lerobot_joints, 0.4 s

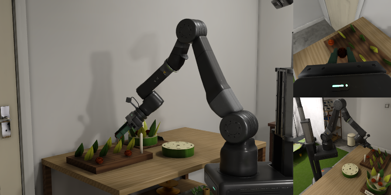R joints 42 36 92 70 35 75, 530 -293 145, 75 5 -66, 11 -99 5, 28. Torso joints 450. Base. Camera 536 1431 533, -8 -99 -13, -100 8 -1
{"j1.pos": 42.1, "j2.pos": 36.5, "j3.pos": 92.0, "j4.pos": 70.2, "j5.pos": 34.8, "j6.pos": 75.2, "grip.pos": 25, "t1.pos": 449.6, "forward.pos": 0.0, "left.pos": 0.0, "turn_left.pos": 0.0}

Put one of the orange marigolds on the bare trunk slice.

{"j1.pos": 52.1, "j2.pos": 28.6, "j3.pos": 96.1, "j4.pos": 69.0, "j5.pos": 36.8, "j6.pos": 74.4, "grip.pos": 24, "t1.pos": 449.5, "forward.pos": 0.0, "left.pos": 0.0, "turn_left.pos": 0.0}
